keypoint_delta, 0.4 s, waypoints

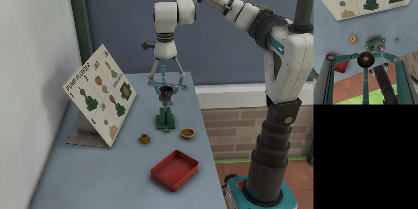R 19 596 1007, 0 100 0, 79 0 61, 51, tips 0 -31 199, 28 17 199, -28 16 199. Camera 1625, -1 55 84, 100 3 0

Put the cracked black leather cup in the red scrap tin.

R510508317503499522496500477t500509498i488493497m512493497
